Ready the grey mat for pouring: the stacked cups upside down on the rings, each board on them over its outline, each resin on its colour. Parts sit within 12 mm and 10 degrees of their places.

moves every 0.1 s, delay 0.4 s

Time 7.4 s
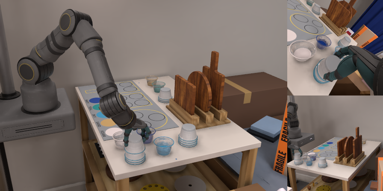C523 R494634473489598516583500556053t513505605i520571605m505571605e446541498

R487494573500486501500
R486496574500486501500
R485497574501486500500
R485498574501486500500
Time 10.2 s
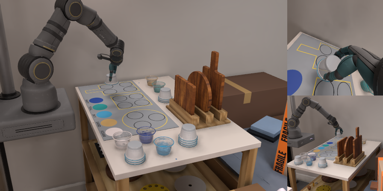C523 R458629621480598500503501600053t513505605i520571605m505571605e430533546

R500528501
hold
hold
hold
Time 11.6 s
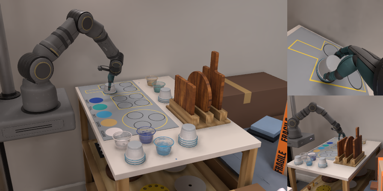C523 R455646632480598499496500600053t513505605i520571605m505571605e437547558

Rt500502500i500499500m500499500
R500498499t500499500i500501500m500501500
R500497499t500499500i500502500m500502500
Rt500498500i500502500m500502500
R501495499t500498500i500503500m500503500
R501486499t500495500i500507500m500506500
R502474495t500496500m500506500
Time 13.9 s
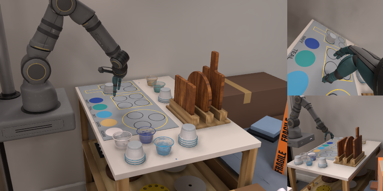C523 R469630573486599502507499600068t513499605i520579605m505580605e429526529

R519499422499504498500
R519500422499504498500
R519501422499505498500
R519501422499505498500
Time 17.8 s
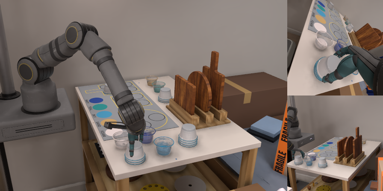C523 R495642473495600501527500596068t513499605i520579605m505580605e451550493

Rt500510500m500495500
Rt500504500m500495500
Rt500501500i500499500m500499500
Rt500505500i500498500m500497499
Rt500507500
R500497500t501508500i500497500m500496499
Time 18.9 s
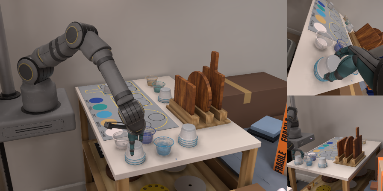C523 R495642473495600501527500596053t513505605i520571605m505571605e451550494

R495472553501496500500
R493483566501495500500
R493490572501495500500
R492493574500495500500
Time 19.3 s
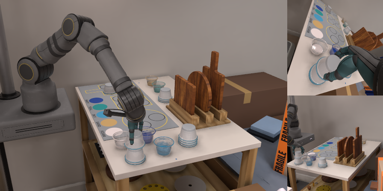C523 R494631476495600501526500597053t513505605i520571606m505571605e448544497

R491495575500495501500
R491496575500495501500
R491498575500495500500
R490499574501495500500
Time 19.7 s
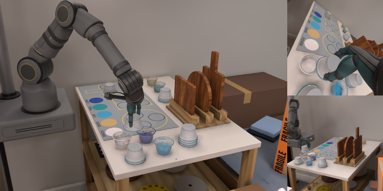C523 R492625495496600501522500598053t513505605i520571606m505571605e442535506

R490499574501494500500
R490500574501494500500
R490501574500494500500
R490502574500495500500
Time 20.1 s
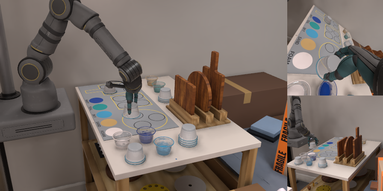C523 R489624518495600500517500599053t513505605i520571606m505571605e435529514

R489503574500495500500
R489504574501495500500e498501522
R488505574501494500500
R488506573501494500500
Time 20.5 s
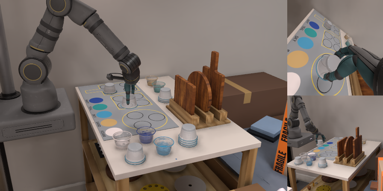C523 R486624541495600500510500599053t513505605i520571606m505571605e431526519

R488509572500495500500
R489517566500495500500
R490528557500496500500
R493540539
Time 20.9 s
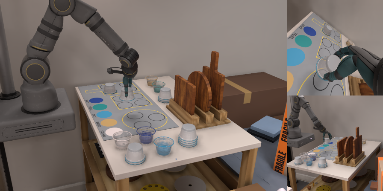C523 R482626564495600500505500600053t513505605i520571606m505571605e430526526

R496548522
R498544509
R500535502
R500521500
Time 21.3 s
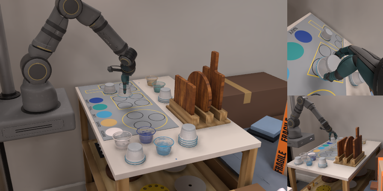C523 R479631584495600499500501600053t513505605i520571606m505571605e433529533

R500511499t501508500i499496500
hold
hold
hold
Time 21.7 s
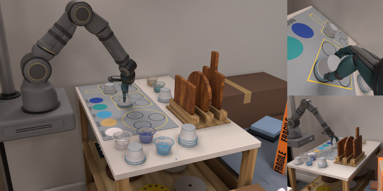C523 R478645587495600499499501600053t513505605i520571606m505571605e441536537

R501499499t500506500i499497500m500497500
Rt500502500i500499500m500499500
R500498499t500499500i500501500m500501500
R500498500t500499500i500502500m500501500
R500497500t500498500i500502500m500502500
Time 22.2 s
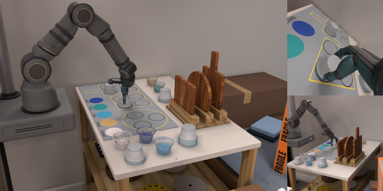C523 R478646587495600500499500600053t513505605i520571605m505571605e442538537

R500495500t500498500i500503500m500503500
R500486499t500495500i500507500m500507500
R501475495t500496500i500506500m500507500
R502468480500502500500
R504467462500505500500
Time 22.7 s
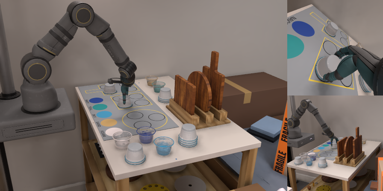C523 R478646587495600500499500600057t513503605i520573606m505572605e442537537

R506474443500508499500
R508483431500510499500
R508490424500510499500
R509494421500511499500
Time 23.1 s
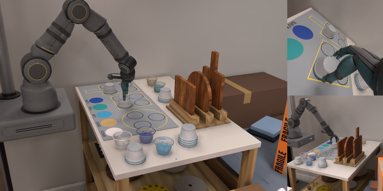C523 R478639584495600500500500600068t513499605i520579606m505579605e439534535

R509495421500511499500e493494480
R509496421500511499500
R510497421499511499500
R510498421499511500500
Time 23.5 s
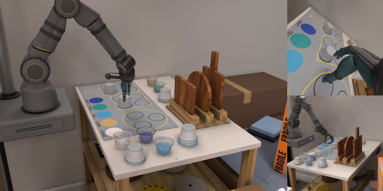C523 R481633564497600500510500600068t513499605i520579606m505580605e433528527

R510499421499511500500
R510500421499511500500
R511501421499511499500
R510502420499511499500
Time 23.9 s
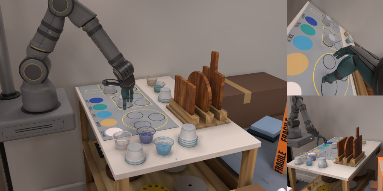C523 R484632540498600501522500598068t513499605i520579606m505580605e431527521

R511502420499511499500
R511503420499511499500
R511504421499511499500
R511504423499511499500
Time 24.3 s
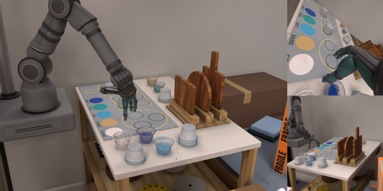C523 R487632519498600501532500595068t513499605i520579606m505580605e434528514

R510504431499510499500
R508504442499508499500e514521478
R506503462
R503502479
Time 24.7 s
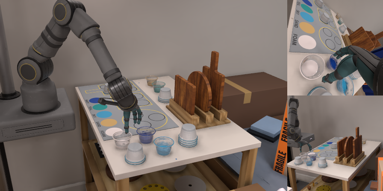C523 R492633491500600500544500590068t513499605i520579606m505580605e439533506

hold
R500500497500501500500
hold
hold
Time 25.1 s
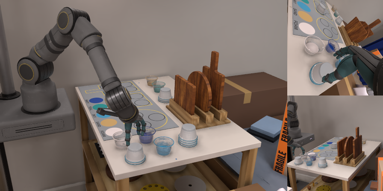C523 R494634474500600500551500586068t513499605i520579606m505580605e444539499

R501510500
R501520500
R501529500
R501530500
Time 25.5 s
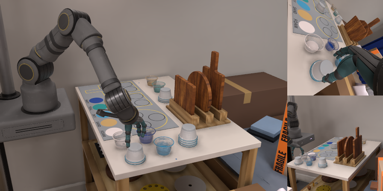C523 R494634473500600500552500586068t513499605i520579606m505580605e445540498

R501523500
hold
R500506500
hold
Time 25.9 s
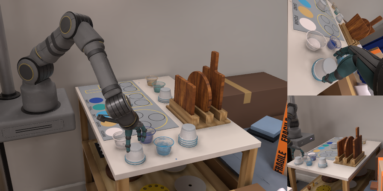C523 R494640473500600500552500586068t513499605i520579606m505580605e446543497

hold
hold
Rt500502500i500498500m500498500
Rt500507500i500493500m500492500
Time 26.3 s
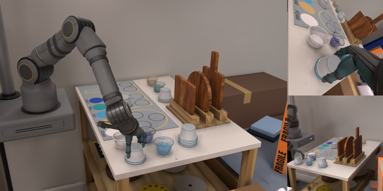C523 R495644472500600500552500586068t513499605i520579606m505580605e448546495

Rt500511500i500489500m500488500
Rt499508500i500495500m500493500
Rt500503500i500499500m500499500
Rt500507500i500499500m500499499
R500497500
R501486500t500508500i500496500m500496499
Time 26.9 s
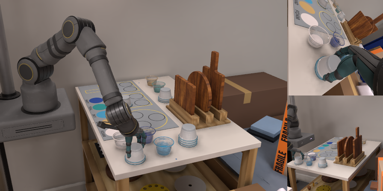C523 R495645472500600500552500586060t513502605i520575606m505575605e448546495

R501472502i500495500
R500458509m500495500
R499452520
R499460539t501508500
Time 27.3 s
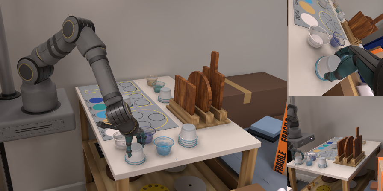C523 R495645472500600500552500586054t513506605i520573606m505573605e448546495

R499473556500501500500
R498485569
R498492575
R497496577
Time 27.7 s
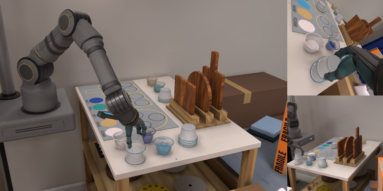C523 R495634474501600500552500586053t513506605i520572606m505572605e444540498

R498498578
R497499578500501500500
R498499578
R497500578
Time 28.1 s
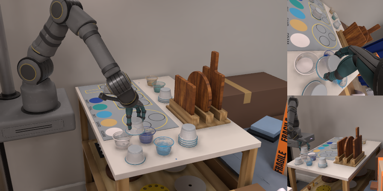C523 R494628490501600499552500585053t513506605i520572606m505572605e436531507

R498501578
R498503578
R498505577501501500500
R498512573e506503522
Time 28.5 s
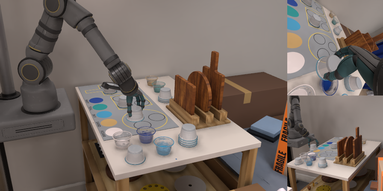C523 R493627514501600499553500585053t513506605i520572606m505572605e429526515

R498521565
R499535547
R499546527
R500545512500500500500
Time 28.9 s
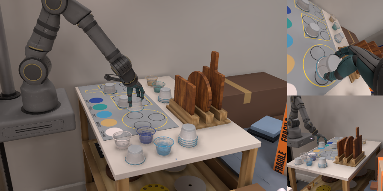C523 R492628541501600499554500584053t513506605i520572606m505572605e427524520

R500536503
R500522501
hold
hold
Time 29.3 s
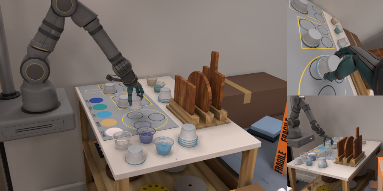C523 R492637558501600500554500584053t513506605i520572606m505572605e433528526

hold
hold
hold
hold
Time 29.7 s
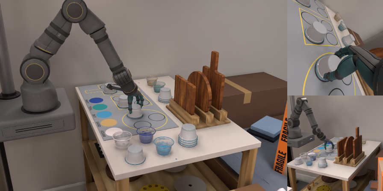C523 R492646559501600499554500584053t513506605i520572606m505572605e439532528

hold
R501500499
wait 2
R500500499t501504500i500498500m500498500
R500499499t500501500i500499500m500499500
Rt500499500i500501500m500501500
R500498500t500498500i500502500m500502500
R500498500t500498500i500503500m500503500
R500496500t500497500i500503500m500503500
R500487499t500496500i500505500m500506500
R500476496
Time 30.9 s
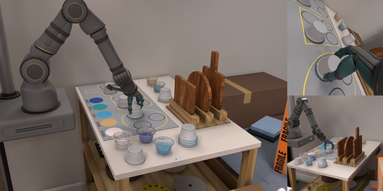C523 R492646559501600499554500584055t513505605i520572606m505572605e439533527

R501469483t499497500i500503500
R502468466500501500500
R502476448500502500500
R502486435
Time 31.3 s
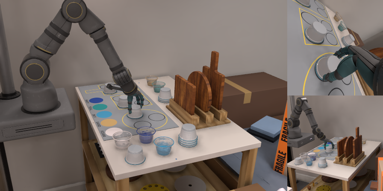C523 R492645559501600500554500584061t513502605i520576606m505576605e438532527

R502494428499502500500
R502498424499502500500
R502500423499502500500
R502501423499502500500
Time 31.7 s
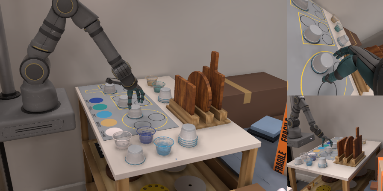C523 R492637553501600500555500584067t513499605i520579606m505579605e432527524

R502502423499502500500
R501502423499502499500
R501502423500502499500
R501502423500502499500
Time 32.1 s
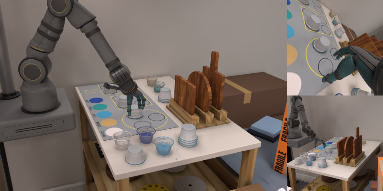C523 R493634528502600499556500583068t513499605i520579606m505579605e432527518

R501503424499502500500
R501504425499503500500
R500504433
R500503444e513519479
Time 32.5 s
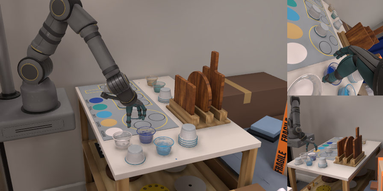C523 R494635505502600499558500581068t513499605i520579606m505579605e436530511

R500502463
hold
hold
hold
